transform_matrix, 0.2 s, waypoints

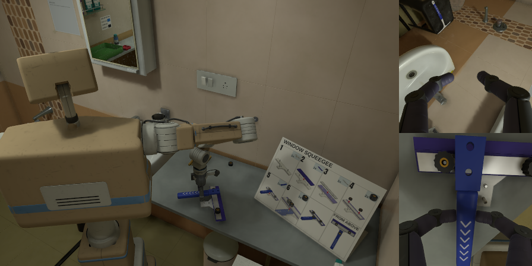R 185 -407 38, -1 -1 -100, -100 0 1, 20, tips 0 -18 129, 0 19 130. L 452 286 271, 86 9 -51, 42 46 78, 35, tips 0 26 146, 0 -26 146. Base. Camera -799 -300 1076, 82 -9 -57, -11 -99 -1
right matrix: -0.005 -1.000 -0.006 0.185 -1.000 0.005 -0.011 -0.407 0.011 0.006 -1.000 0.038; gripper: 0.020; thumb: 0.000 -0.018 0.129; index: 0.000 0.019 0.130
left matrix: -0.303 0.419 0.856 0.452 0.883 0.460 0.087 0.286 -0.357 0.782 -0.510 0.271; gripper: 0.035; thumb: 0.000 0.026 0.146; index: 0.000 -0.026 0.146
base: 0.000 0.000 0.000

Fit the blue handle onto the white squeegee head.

right matrix: -0.012 -1.000 -0.006 0.186 -1.000 0.012 -0.011 -0.406 0.011 0.006 -1.000 0.038; gripper: 0.006; thumb: 0.000 0.000 0.118; index: 0.000 -0.010 0.111
left matrix: -0.304 0.420 0.855 0.452 0.883 0.461 0.087 0.287 -0.358 0.782 -0.511 0.271
